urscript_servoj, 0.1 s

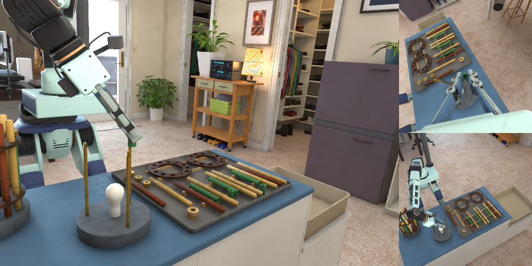R joints 14 58 -13 49 48 83 72, 697 -63 969, 14 58 -80, 97 -24 0, 16. Torso joints 327. Base. Camera 1232 -363 1131, -71 66 -25, 67 74 7
servoj([0.2467, 1.0183, -0.2353, 0.8639, 0.8361, 1.4487, 1.2479])
rq_move(226)
set_torso([0.327])
set_base([0.000, 0.000, 0.0000])

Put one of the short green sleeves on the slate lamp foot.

servoj([0.2532, 1.0217, -0.2347, 0.8679, 0.8354, 1.4470, 1.2386])
rq_move(255)
